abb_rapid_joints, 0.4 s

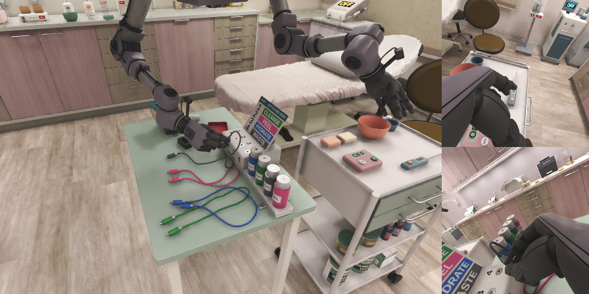R joints -33 18 108 101 -19 -20, 335 -195 124, 40 81 -42, 91 -40 9, 7, tips 15 33 124, 21 56 125, 5 55 126, -12 43 55, -28 40 51. L joints 34 -11 74 137 79 -60, 695 177 262, 70 -7 -71, 15 -96 25, 96, tips 15 12 123, 26 -105 124, 5 -106 125, -16 -106 122, -40 -102 103. Torso joints 584. Base. Camera 947 -662 623, -67 49 -57, 59 81 0
T_ROB_R: MoveAbsJ [-32.8,18.5,107.9,101.0,-18.7,-20.2], vmax, fine, tool0;
T_ROB_R: g_MoveTo 7.0;
T_ROB_R: Set_thumb [14.5,33.4,124.4];
T_ROB_R: Set_index [21.2,55.8,125.2];
T_ROB_R: Set_middle [5.0,55.0,125.8];
T_ROB_R: Set_ring [-11.8,42.6,55.5];
T_ROB_R: Set_little [-27.7,40.0,50.9];
T_ROB_L: MoveAbsJ [33.8,-10.6,74.0,137.0,78.7,-60.2], vmax, fine, tool0;
T_ROB_L: g_MoveTo 96.0;
T_ROB_L: Set_thumb [15.0,12.0,123.1];
T_ROB_L: Set_index [25.9,-105.4,124.4];
T_ROB_L: Set_middle [5.0,-106.2,125.3];
T_ROB_L: Set_ring [-16.1,-106.4,121.7];
T_ROB_L: Set_little [-39.7,-102.0,103.2];
Set_torso [583.7];
Set_base [0.0,0.0,0.0];

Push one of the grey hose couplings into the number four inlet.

T_ROB_R: MoveAbsJ [-21.4,13.5,84.4,143.7,-35.2,-52.5], vmax, fine, tool0;
T_ROB_R: g_MoveTo 0.2;
T_ROB_R: Set_thumb [19.8,72.8,104.1];
T_ROB_R: Set_index [19.7,37.3,116.5];
T_ROB_R: Set_middle [5.0,35.7,114.6];
T_ROB_R: Set_ring [-11.6,42.6,55.4];
T_ROB_R: Set_little [-27.4,39.7,51.0];
T_ROB_L: MoveAbsJ [33.8,-10.6,74.0,137.1,78.7,-60.2], vmax, fine, tool0;
Set_base [0.1,0.2,0.0];
